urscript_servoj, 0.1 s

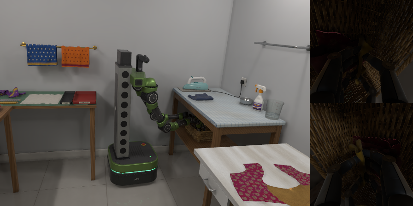R joints -18 26 71 -26 -28 -147, 774 -29 444, 52 11 -84, -85 -1 -53, 0, tips 0 -7 142, 12 8 145, -12 9 145. L joints -16 25 73 -26 -29 -145, 774 57 443, 52 -10 -84, 85 5 52, 0, tips 0 7 143, 12 -8 145, -12 -9 145. Torso joints 172. Base. Camera -481 -2148 1478, 29 91 -30, 96 -29 6
servoj([-0.3117, 0.4478, 1.2468, -0.4549, -0.4822, -2.5697]) # right
rq_move(255) # right
set_thumb([0.000, -0.007, 0.142]) # right
set_index([0.012, 0.008, 0.145]) # right
set_middle([-0.012, 0.009, 0.145]) # right
servoj([-0.2740, 0.4307, 1.2739, -0.4617, -0.5005, -2.5352]) # left
rq_move(255) # left
set_thumb([0.000, 0.007, 0.143]) # left
set_index([0.012, -0.008, 0.145]) # left
set_middle([-0.012, -0.009, 0.145]) # left
set_torso([0.172])
set_base([0.000, 0.000, 0.0000])

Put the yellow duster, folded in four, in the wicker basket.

servoj([-0.3156, 0.4311, 1.2737, -0.4432, -0.5192, -2.5754]) # right
set_thumb([0.000, -0.001, 0.140]) # right
set_index([0.012, 0.003, 0.143]) # right
set_middle([-0.012, 0.003, 0.143]) # right
servoj([-0.2751, 0.4161, 1.3004, -0.4308, -0.5344, -2.5635]) # left
set_thumb([0.000, 0.000, 0.140]) # left
set_index([0.012, -0.002, 0.143]) # left
set_middle([-0.012, -0.002, 0.143]) # left
set_base([0.000, 0.000, 0.0001])
